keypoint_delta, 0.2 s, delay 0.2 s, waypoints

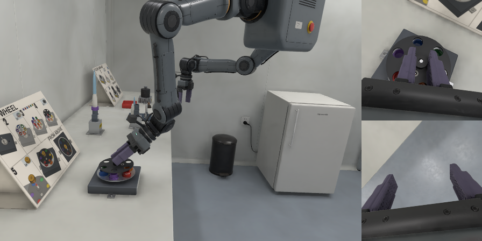R 40 349 1542, -3 100 -1, 50 2 87, 94. L -196 419 884, -73 63 -28, -35 0 94, 23. Base. Camera 513, 2 29 96, 100 -7 0

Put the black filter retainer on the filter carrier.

R500499500 L500506500508499478492499521 B500500500
